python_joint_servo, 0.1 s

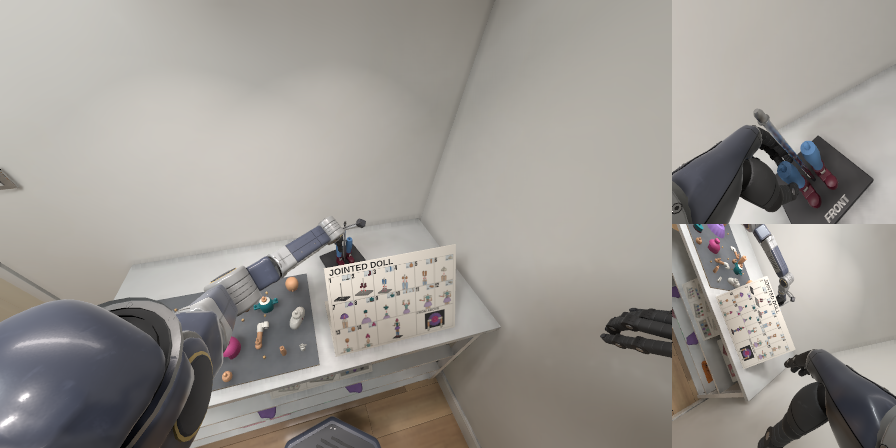R joints 91 65 -45 114 98 -101 -49, 359 -363 434, 30 -17 -94, 51 86 0, 96, tips 15 -12 123, 21 106 124, 4 106 125, -13 107 122, -28 104 102. L joints 29 51 -66 54 17 -55 69, 675 236 122, 11 -16 -98, -83 -56 0, 27, tips 15 -23 125, 24 -64 126, 6 -67 126, -11 -43 56, -22 -42 51. Torso joints 661. Base. Camera 111 29 788, 69 27 -68, 36 -93 0
right.servo_j([1.592, 1.142, -0.781, 1.985, 1.707, -1.757, -0.860])
right.gripper.move(0.096)
right.move_thumb(0.015, -0.012, 0.123)
right.move_index(0.021, 0.106, 0.124)
right.move_middle(0.004, 0.106, 0.125)
right.move_ring(-0.013, 0.107, 0.122)
right.move_little(-0.028, 0.104, 0.102)
left.servo_j([0.498, 0.884, -1.157, 0.947, 0.290, -0.965, 1.199])
left.gripper.move(0.027)
left.move_thumb(0.015, -0.023, 0.125)
left.move_index(0.024, -0.064, 0.126)
left.move_middle(0.006, -0.067, 0.126)
left.move_ring(-0.011, -0.043, 0.056)
left.move_little(-0.022, -0.042, 0.051)
torso.move(0.661)
base.move(0.000, 0.000, 0.000)

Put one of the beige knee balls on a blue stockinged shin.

left.servo_j([0.498, 0.884, -1.157, 0.949, 0.290, -0.965, 1.199])
left.gripper.move(0.039)
left.move_thumb(0.015, -0.020, 0.125)
left.move_index(0.024, -0.073, 0.126)
left.move_middle(0.006, -0.074, 0.126)
left.move_ring(-0.010, -0.041, 0.062)
left.move_little(-0.022, -0.040, 0.055)
